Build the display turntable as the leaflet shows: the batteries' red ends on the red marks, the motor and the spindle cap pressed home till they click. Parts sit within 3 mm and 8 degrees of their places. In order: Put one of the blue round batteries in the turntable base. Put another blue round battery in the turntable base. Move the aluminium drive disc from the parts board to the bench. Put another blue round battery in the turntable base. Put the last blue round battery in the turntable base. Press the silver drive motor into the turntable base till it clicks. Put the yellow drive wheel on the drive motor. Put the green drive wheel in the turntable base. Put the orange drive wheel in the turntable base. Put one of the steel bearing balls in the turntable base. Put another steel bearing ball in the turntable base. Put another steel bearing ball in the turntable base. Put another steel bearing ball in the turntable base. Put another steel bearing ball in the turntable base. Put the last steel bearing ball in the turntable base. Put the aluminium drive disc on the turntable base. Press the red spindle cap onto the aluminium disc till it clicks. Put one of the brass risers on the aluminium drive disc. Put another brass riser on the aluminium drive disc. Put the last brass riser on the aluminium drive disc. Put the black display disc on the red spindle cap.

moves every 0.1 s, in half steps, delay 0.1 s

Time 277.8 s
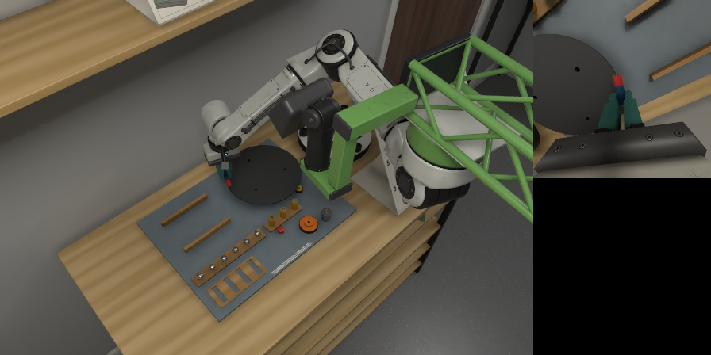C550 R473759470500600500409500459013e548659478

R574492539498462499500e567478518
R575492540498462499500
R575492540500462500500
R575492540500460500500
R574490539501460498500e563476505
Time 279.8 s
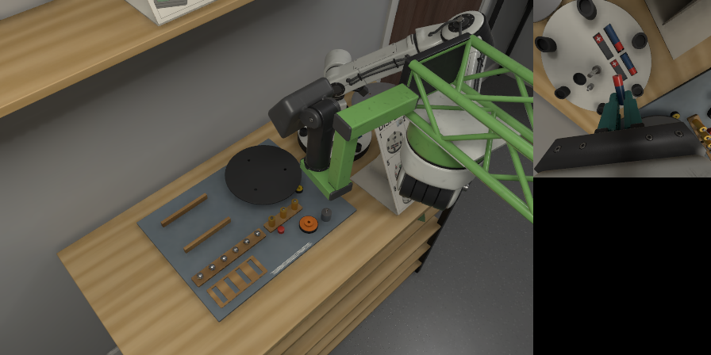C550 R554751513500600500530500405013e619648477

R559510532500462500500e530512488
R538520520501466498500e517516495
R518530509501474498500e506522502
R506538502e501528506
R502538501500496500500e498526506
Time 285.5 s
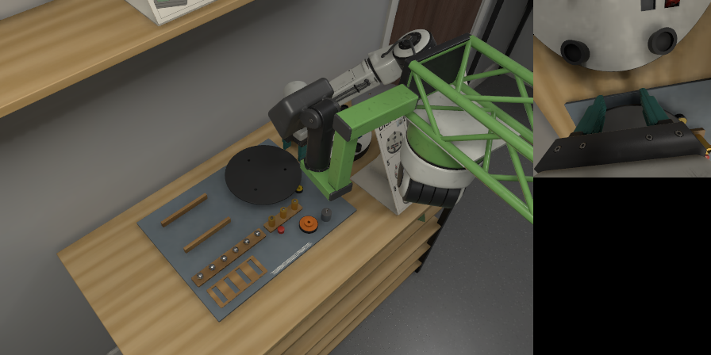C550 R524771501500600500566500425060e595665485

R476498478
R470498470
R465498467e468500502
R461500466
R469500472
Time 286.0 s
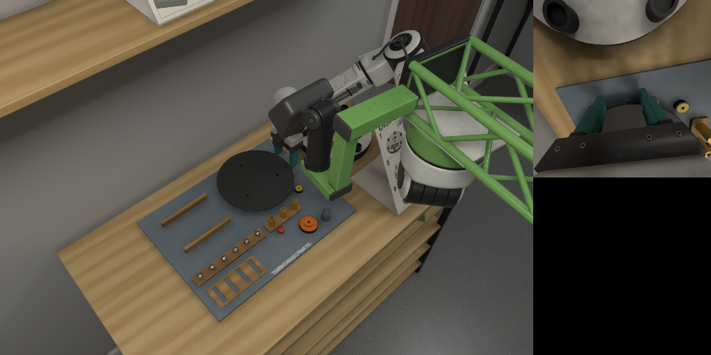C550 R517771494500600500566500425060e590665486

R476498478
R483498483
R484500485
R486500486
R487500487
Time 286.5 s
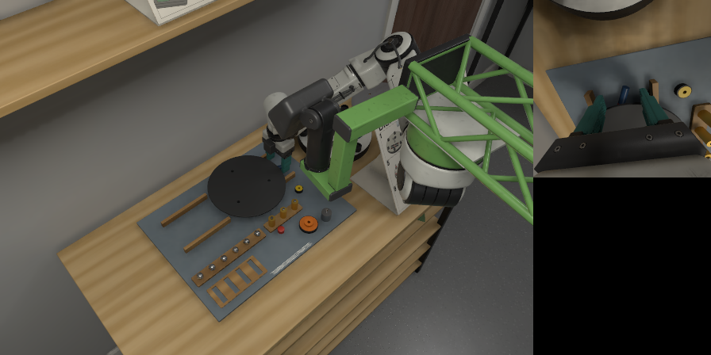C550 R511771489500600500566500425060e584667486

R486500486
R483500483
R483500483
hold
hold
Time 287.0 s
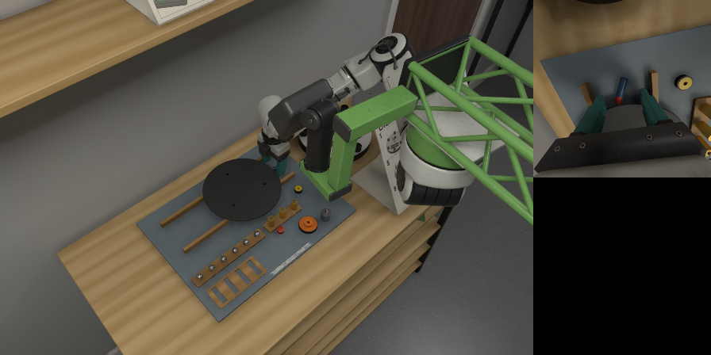C550 R507771486500600500566500425060e581667486

hold
hold
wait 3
R502500501
hold
hold
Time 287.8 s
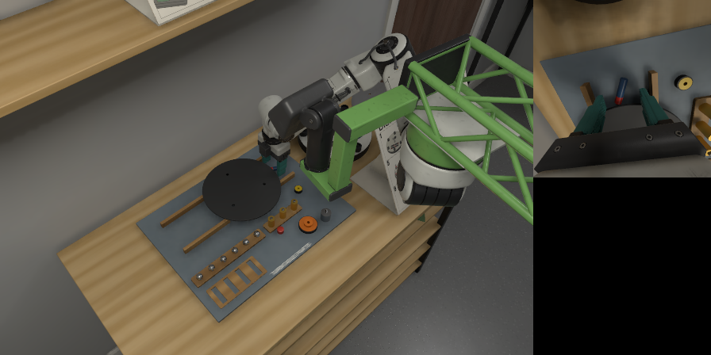C550 R508771486500600500566500425060e582668486

hold
R489498488e487494500
R475498477
R461500466
R456500459
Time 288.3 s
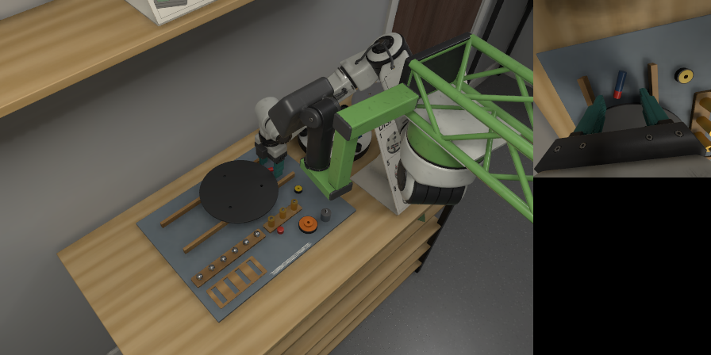C550 R504771484500600500566500425060e579667486

R451498455
R451498455e451506497
R450500454e448506491
R451500455e449506490
R451498455
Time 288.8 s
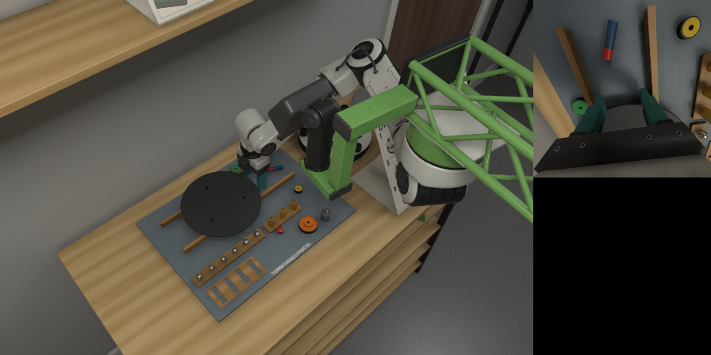C550 R491771472500600500566500425060e567670484

R451500455
R454498458
R458498463
R469500472
R479498481e478498492
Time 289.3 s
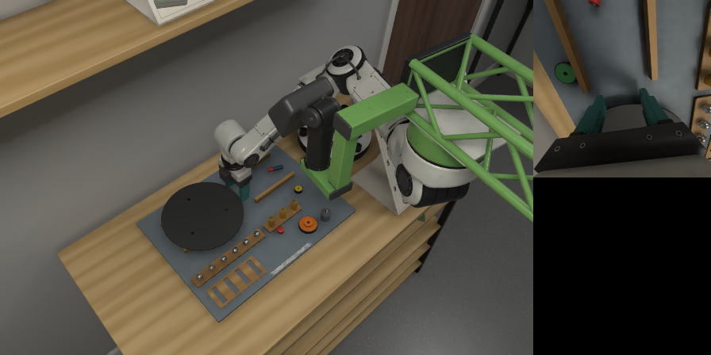C550 R479771461500600500566500425060e554673481

R494486495
R505476504
R506482505
hold
hold
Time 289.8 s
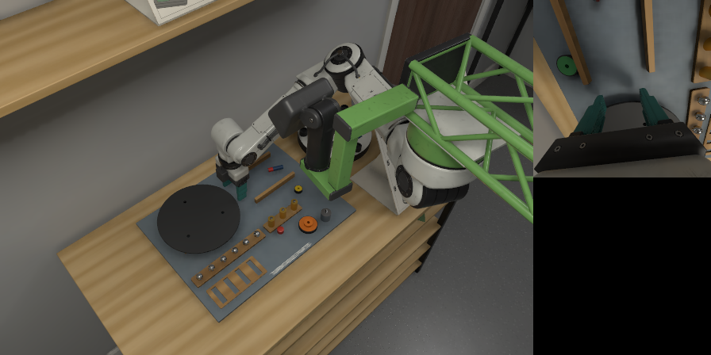C550 R478768460500600500566500425060e553670481

hold
R502486510500506500466
R505474522500514500500
R508474550500520500500
R510484577500526500500e527486509
R511494588500528500500
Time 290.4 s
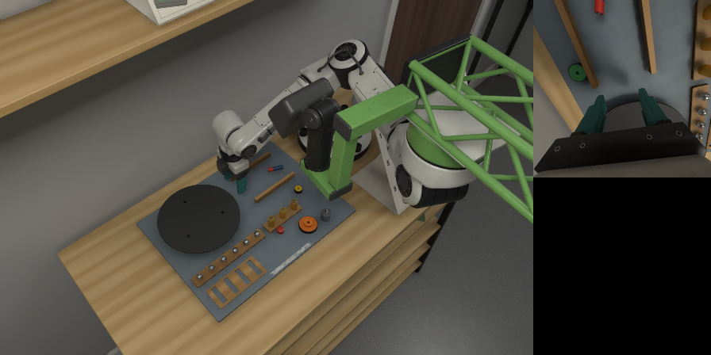C550 R479764466500600500559500419053e556668482

R510504580500526500500
R507514552500520500500
R504518524502514501500
R501512506
R500504500500502500500
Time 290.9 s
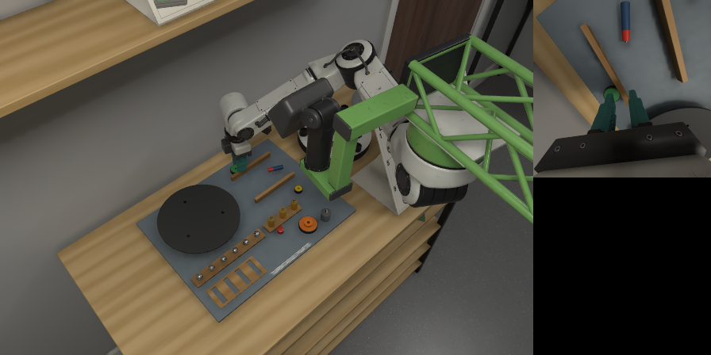C550 R481765483500600500541500409026e560670483

hold
hold
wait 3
R498498499
hold
hold
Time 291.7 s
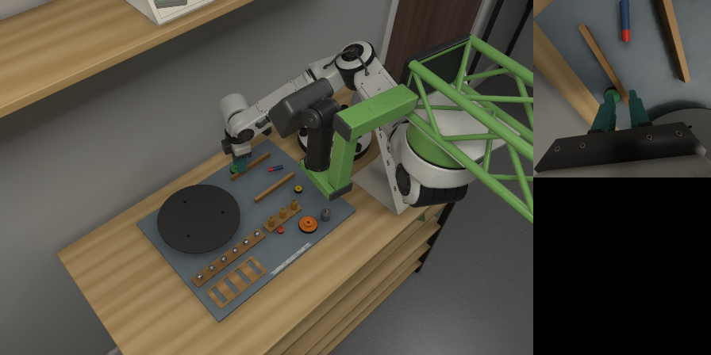C550 R481766483500600500540500408026e559671483

hold
B499498500
B496489500
B492477500
B488468501
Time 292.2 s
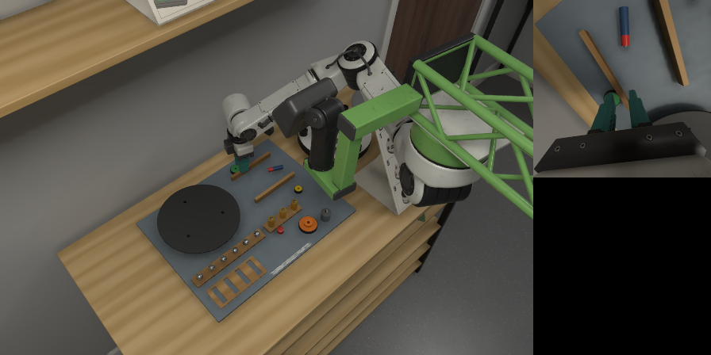C550 R485766483500600500540500408026e562671483

B486463501
B486461500
B487464500
B489471501
B493481500
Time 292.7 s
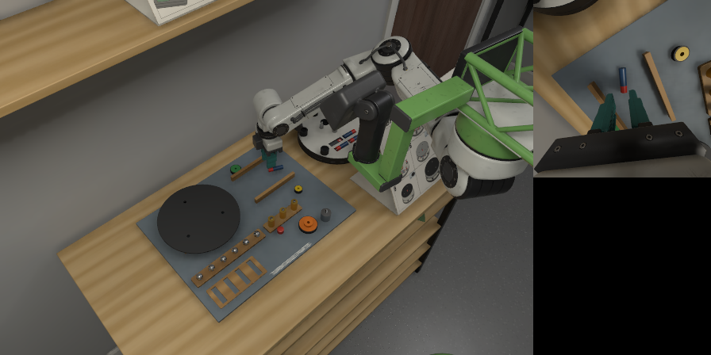C550 R505766487500600500540500408026e582671487

hold
hold
hold
hold
hold
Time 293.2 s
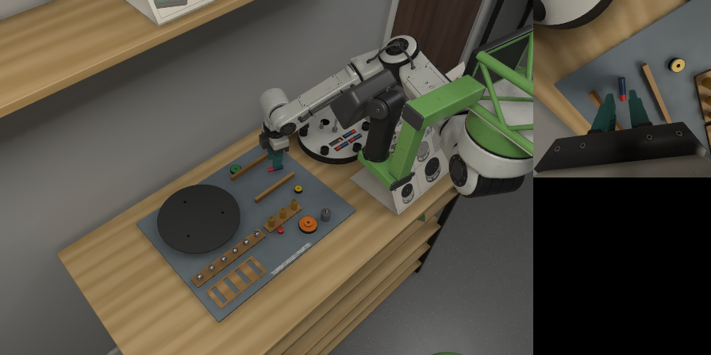C550 R509766488500600500540500408026e587671488

hold
R501500498500504500500
R503502500500510500500
R503502500500512500500
R503502500500512500500
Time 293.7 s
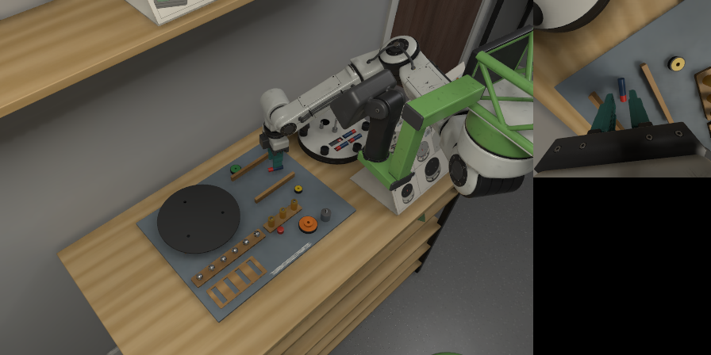C550 R509766488500600500536500407026e587671488

R503508500500510500500
R502514501500508500500
R502522501
R500528500
R500530500
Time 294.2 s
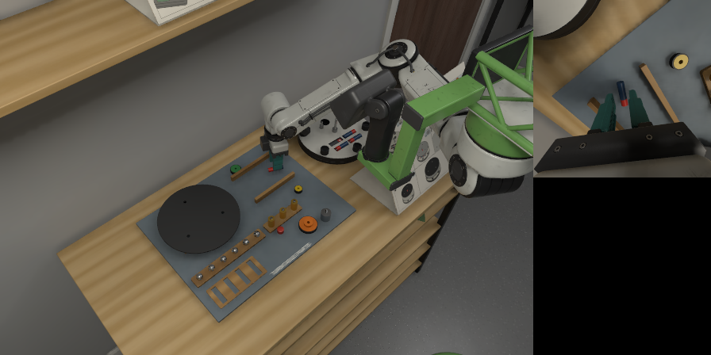C550 R509770488500600500529500404026e587673488

R498528499
R501516498
R500504500e496496499
hold
R500498500500500500474
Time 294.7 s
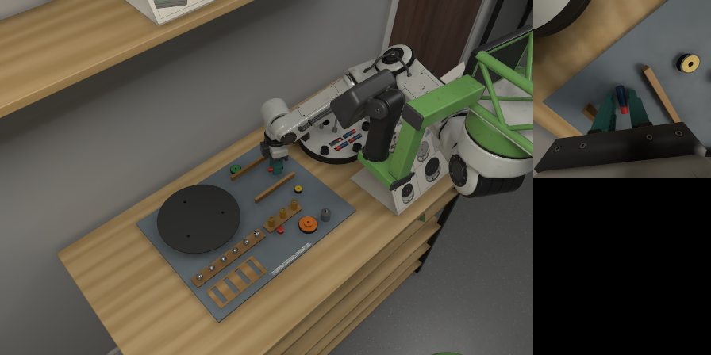C550 R509775488500600500529500404026e586677488

hold
hold
hold
hold
hold
hold
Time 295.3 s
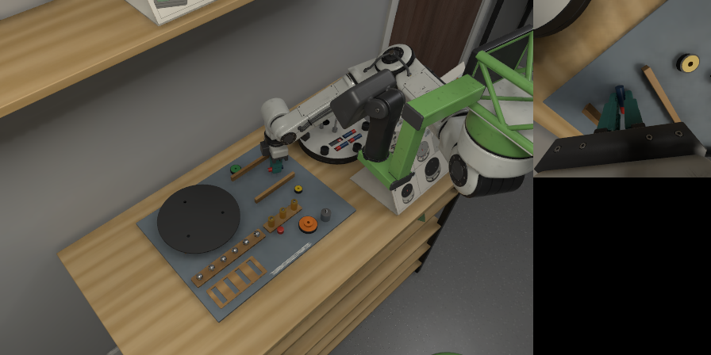C550 R509775488500600500529500404014e586676488

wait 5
R504500501
hold
hold
hold
R500494500500510500500
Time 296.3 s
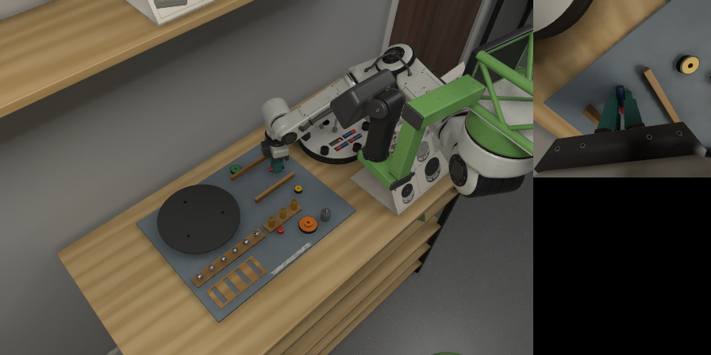C550 R510775488500600500529500404013e587676488

R502486501500520500500
R503480503500528500500
R506480502500534500500
R512480504500538500500e512484504
R515482507500540500500
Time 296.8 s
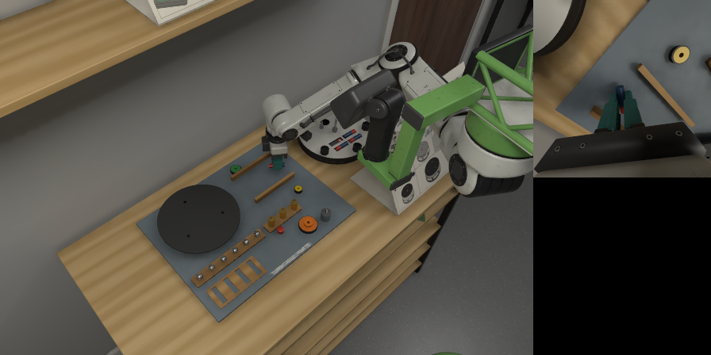C550 R510771489500600500510500400013e588675488

R518482509500540500500
R521484509500538500500
R526484513500538500500
R529486516500538500500e526486506
R533486516498538499500
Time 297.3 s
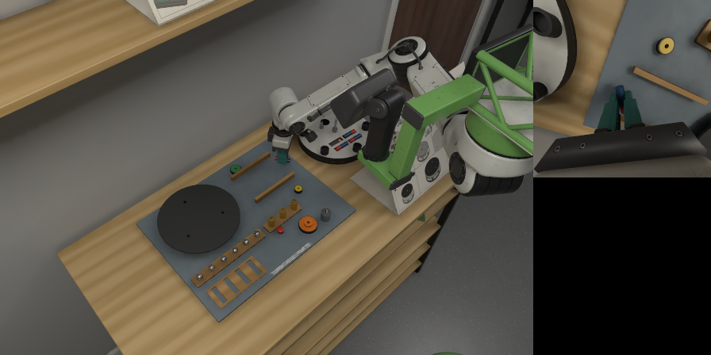C550 R516767491500600500473500404013e594672490

R535488518498538499500
R535490518500540500500
R531490515500540500500
R530490514500538500500
R529492516500538500500e526488503
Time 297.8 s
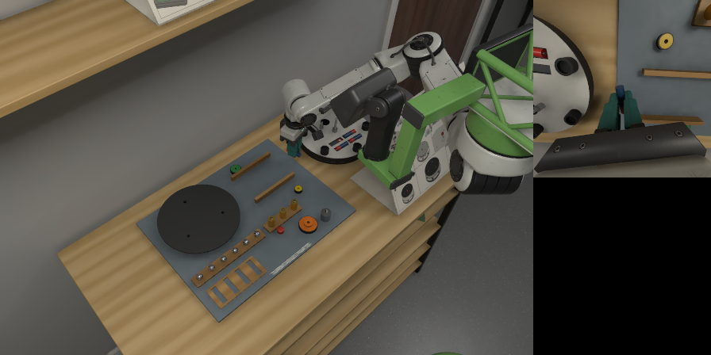C550 R525764496500600500440500420013e603670491

R530492517500538500500
R531492515500538500500
R530490514500538500500
R529492516500540500500
R529492516500540500500
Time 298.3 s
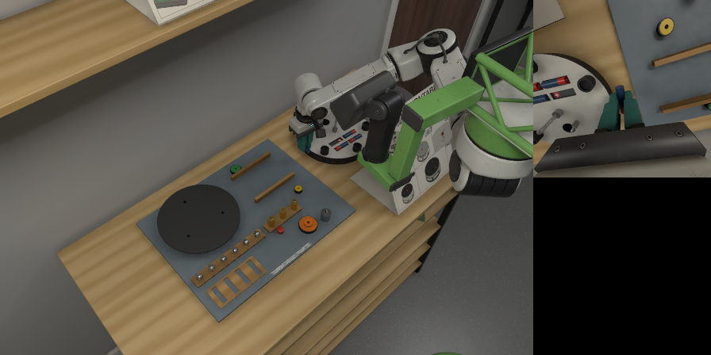C550 R533762500500600500415500447013e611668491

R530492514500538500500e528490500
R528492513500538500500e524486499
R527492514500538500500
R529492516500538500500
R529490516500538500500
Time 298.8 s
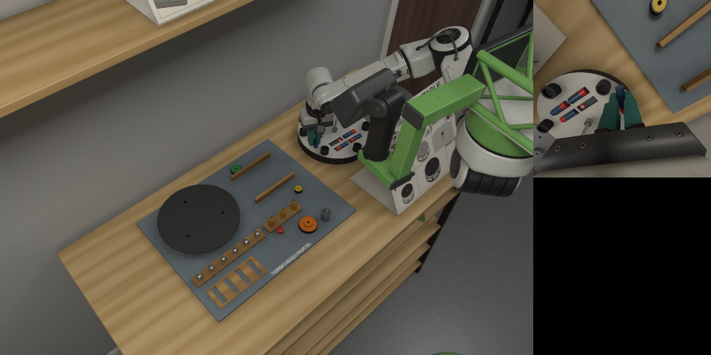C550 R540760504500600500402500481013e618666491

R530492514500538500500
R530492514500538500500
R533492516500540500500e527490496
R535492518500540500500
R535494518500538500500
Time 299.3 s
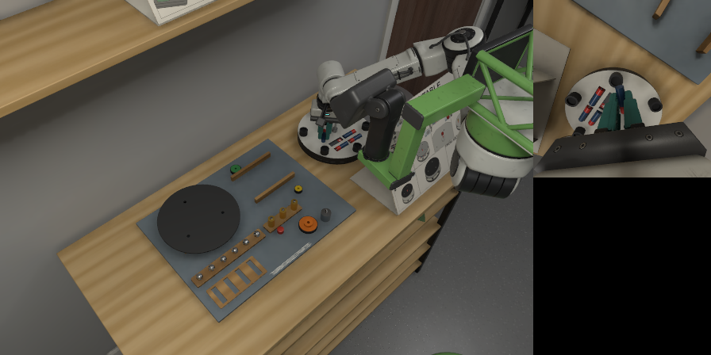C550 R549758508500600500402500517013e626665490

R530494517500538500500
R527498514500538500500
R524502512500538500500e515500497
R520504511500538500500e513498497
R515506507500538500500e510502498
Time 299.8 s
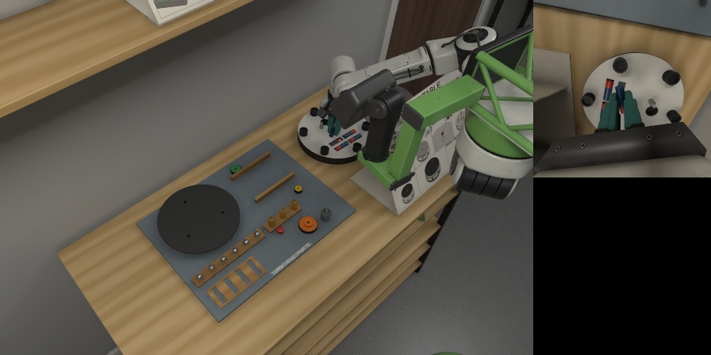C550 R557757512500600500414500552013e633665489

R512510504500538500500e510508498
R507510503500536500500e508510499
R504510501500530500500e503510503
R502510501500520500500e503506500
R502504501500510500500
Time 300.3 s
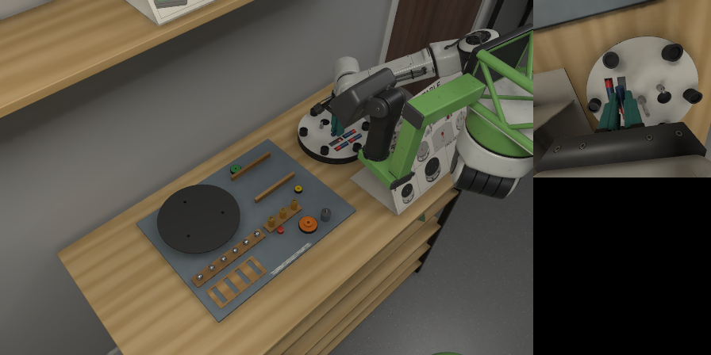C550 R559760514500600500436500577013e635667488

R500498500
hold
hold
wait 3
R500512500
R500524500
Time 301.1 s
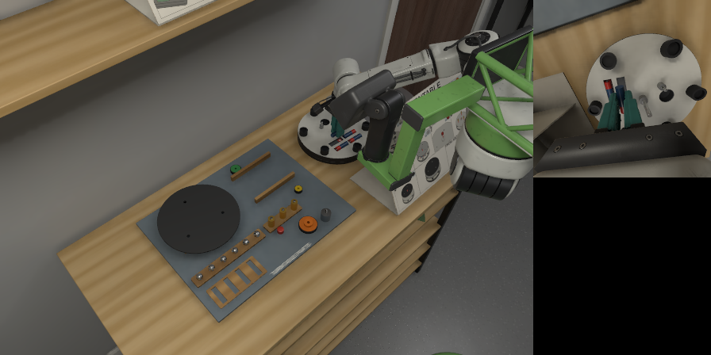C550 R559760514500600500440500580013e635667488

R499532502
R499534502
R500530500
R500520500
R498514499
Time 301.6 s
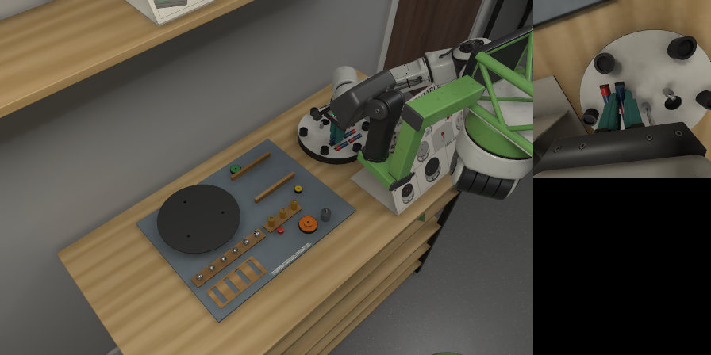C550 R559768514500600500440500580013e633673489

R500510500
hold
hold
R501502498500500500510
R501502498500500500505
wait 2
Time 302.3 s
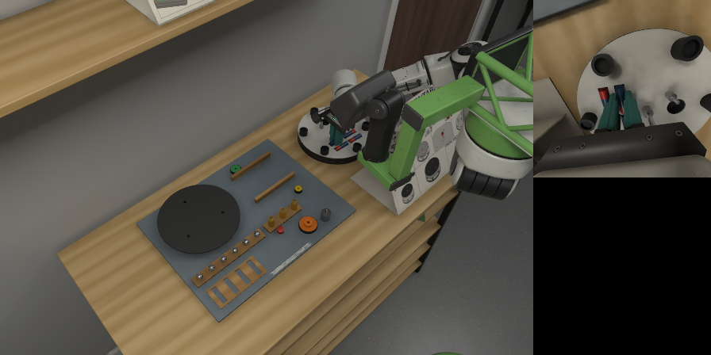C550 R559770514500600500440500580013e633675489

hold
hold
hold
hold
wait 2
R498480496500494500500e499480502
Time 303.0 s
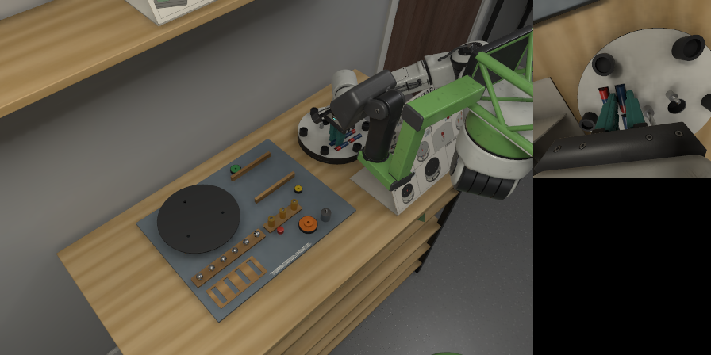C550 R560770514500600500440500580018e633675489

R497462485500488500500e502466501
R491456451502480501500e510464500
R486466416500474500524e508474499
R484480396500472500500e503482500
R482486395500472500500
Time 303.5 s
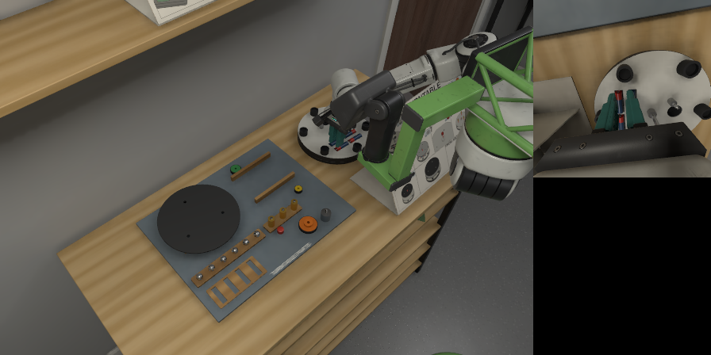C550 R557763503500600500429500571018e634668488

R483494391498472499500
R480494391500474500500
R481496390500474500500e470506509
R481496390498472499500e457504509
R482494392498472499500e450510508
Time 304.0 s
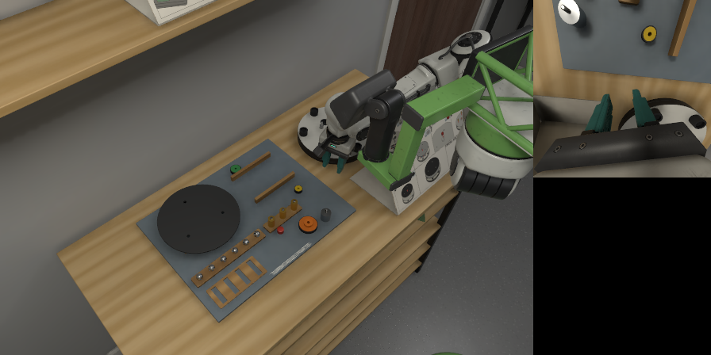C550 R552760474500600501414499550042e630668489

R482494392500474500500e442516507
R480500394499474502500e437520505
R483508401497474500500
R489514432500478500500
R495520465500484500500
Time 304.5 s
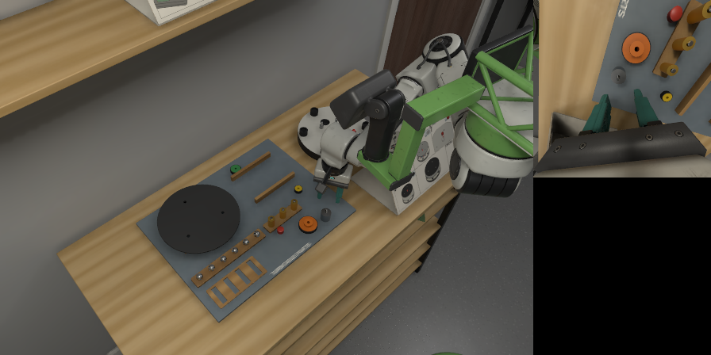C550 R547760446500600500404500527042e614672491

R499512489500490500500
hold
hold
hold
hold
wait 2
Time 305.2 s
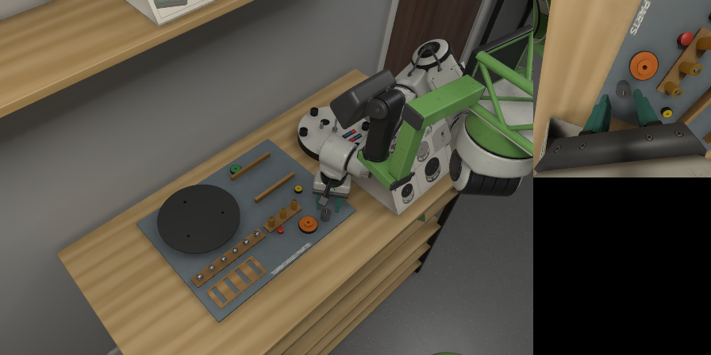C550 R546763441500600500402500519042e610675491

R496510499
R494520498e503536497
R497526497e509548495
R500526500e511544493
R500524500e511540493
